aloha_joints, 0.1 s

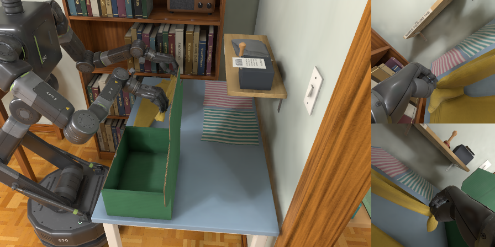R joints 50 17 -77 101 -10 -89 82, 516 -14 868, 40 -6 -91, 90 -12 41, 0, tips 15 50 120, 20 59 126, 4 57 125, -12 51 122, -28 53 109. L joints 12 23 -4 104 14 -51 12, 555 301 858, 42 0 -91, -91 -1 -42, 0, tips 16 -51 120, 23 -59 126, 4 -52 124, -12 -50 122, -27 -52 109. Torso joints 310. Base. Camera 605 -1078 1623, 1 78 -62, 100 0 1
[0.214, 0.410, -0.063, 1.814, 0.253, -0.891, 0.209, 0.00, 0.016, -0.051, 0.120, 0.023, -0.059, 0.126, 0.004, -0.052, 0.124, -0.012, -0.050, 0.122, -0.027, -0.052, 0.109, 0.877, 0.288, -1.339, 1.770, -0.169, -1.561, 1.432, 0.00, 0.015, 0.050, 0.120, 0.020, 0.059, 0.126, 0.004, 0.057, 0.125, -0.012, 0.051, 0.122, -0.028, 0.053, 0.109, 0.310, 0.000, 0.000, 0.000]

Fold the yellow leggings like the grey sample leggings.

[0.171, 0.425, -0.051, 1.844, 0.270, -0.855, 0.203, 0.00, 0.021, -0.078, 0.102, 0.020, -0.033, 0.114, 0.005, -0.044, 0.119, -0.012, -0.049, 0.122, -0.027, -0.052, 0.109, 0.860, 0.292, -1.361, 1.803, -0.212, -1.587, 1.449, 0.00, 0.021, 0.079, 0.101, 0.020, 0.033, 0.114, 0.005, 0.045, 0.120, -0.012, 0.051, 0.122, -0.028, 0.053, 0.109, 0.310, 0.000, 0.000, 0.000]
